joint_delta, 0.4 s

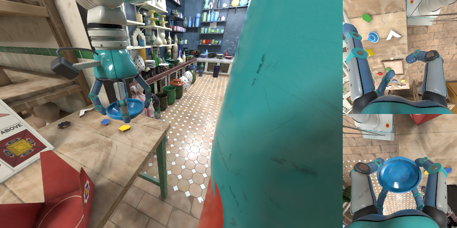R joints 78 68 -83 130 86 -76 119, 341 -234 1052, 1 0 -100, 76 -65 1, 82, tips 0 -50 123, 48 0 123, 0 46 123, -47 0 123. L joints 76 74 -62 133 -80 91 -59, 326 256 1142, 0 1 -100, -70 -71 -1, 36, tips 0 25 111, 95 0 110, 0 -25 111, -96 0 108. Torso joints 577. Base. Head -60 33. Camera 119 -76 1191, 42 -73 -54, -87 -50 0

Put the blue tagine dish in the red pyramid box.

R502485501482503498484485t500509500i485497499m500488499r515497499 L496510502504503498505499t500499501i502500498m500500500r501500501 B496499506 E556528
